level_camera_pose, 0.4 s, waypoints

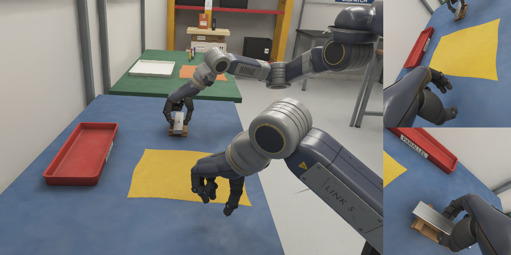R -24 398 935, 0 100 0, -100 0 1, 28, tips 15 24 124, 24 68 126, 6 67 125, -10 40 66, -21 39 60. L 71 367 472, 0 100 1, 63 0 -78, 35, tips 15 -22 124, 24 -72 126, 6 -72 125, -10 -40 66, -21 -39 60. Base. Camera 1279, 2 41 91, 100 -5 0
R494600484500600500400500501028t500500500i500500500m500500500r500500500l500500500 L518592368500600501563500422035t500500500i500500500m500500500r500500500l500500500 B500500500

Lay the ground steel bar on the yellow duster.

R494598484500600500400500501010t502525492i498484495m500488495r500500496l501500497
